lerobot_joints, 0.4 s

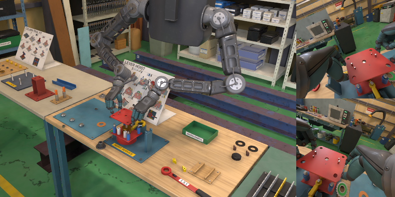R joints 10 50 -58 121 -9 -57 91, 414 -141 145, 16 28 -95, 98 -17 11, 17, tips 15 24 124, 15 69 125, 7 43 74, -10 40 66. L joints 19 29 -63 111 -4 -61 72, 433 -4 151, 8 -26 -96, -99 9 -11, 16, tips 10 -26 124, 14 -72 126, 6 -43 73, -10 -40 65. Torso joints 604. Base. Camera 1523 683 947, -77 -44 -46, -50 86 2
{"right_j1.pos": 9.7, "right_j2.pos": 50.4, "right_j3.pos": -57.6, "right_j4.pos": 121.2, "right_j5.pos": -8.8, "right_j6.pos": -56.6, "right_j7.pos": 91.5, "right_grip.pos": 18, "right_thumb_x.pos": 15.1, "right_thumb_y.pos": 24.3, "right_thumb_z.pos": 123.8, "right_index_x.pos": 15.3, "right_index_y.pos": 69.2, "right_index_z.pos": 125.3, "right_middle_x.pos": 6.6, "right_middle_y.pos": 43.3, "right_middle_z.pos": 74.0, "right_ring_x.pos": -10.2, "right_ring_y.pos": 40.2, "right_ring_z.pos": 66.3, "left_j1.pos": 19.2, "left_j2.pos": 29.0, "left_j3.pos": -63.4, "left_j4.pos": 110.6, "left_j5.pos": -4.0, "left_j6.pos": -60.9, "left_j7.pos": 71.9, "left_grip.pos": 17, "left_thumb_x.pos": 9.7, "left_thumb_y.pos": -26.3, "left_thumb_z.pos": 123.9, "left_index_x.pos": 14.0, "left_index_y.pos": -71.7, "left_index_z.pos": 125.8, "left_middle_x.pos": 6.0, "left_middle_y.pos": -43.4, "left_middle_z.pos": 72.8, "left_ring_x.pos": -10.0, "left_ring_y.pos": -40.0, "left_ring_z.pos": 64.7, "t1.pos": 603.8, "forward.pos": 0.0, "left.pos": 0.0, "turn_left.pos": 0.0}

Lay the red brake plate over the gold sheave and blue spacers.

{"right_j1.pos": 9.5, "right_j2.pos": 49.3, "right_j3.pos": -58.0, "right_j4.pos": 119.7, "right_j5.pos": -9.3, "right_j6.pos": -54.6, "right_j7.pos": 91.5, "right_grip.pos": 15, "right_thumb_x.pos": 17.3, "right_thumb_y.pos": 26.2, "right_thumb_z.pos": 123.8, "right_index_x.pos": 16.4, "right_index_y.pos": 65.4, "right_index_z.pos": 124.8, "right_middle_x.pos": 6.5, "right_middle_y.pos": 43.2, "right_middle_z.pos": 74.0, "right_ring_x.pos": -10.2, "right_ring_y.pos": 40.2, "right_ring_z.pos": 65.4, "left_j1.pos": 18.7, "left_j2.pos": 27.9, "left_j3.pos": -63.9, "left_j4.pos": 109.1, "left_j5.pos": -4.5, "left_j6.pos": -59.5, "left_j7.pos": 72.2, "left_grip.pos": 17, "left_thumb_x.pos": 15.1, "left_thumb_y.pos": -25.0, "left_thumb_z.pos": 124.5, "left_index_x.pos": 15.0, "left_index_y.pos": -68.0, "left_index_z.pos": 125.3, "left_middle_x.pos": 6.2, "left_middle_y.pos": -43.4, "left_middle_z.pos": 72.8, "left_ring_x.pos": -10.0, "left_ring_y.pos": -40.4, "left_ring_z.pos": 64.2, "t1.pos": 604.0, "forward.pos": 0.0, "left.pos": 0.1, "turn_left.pos": 0.0}
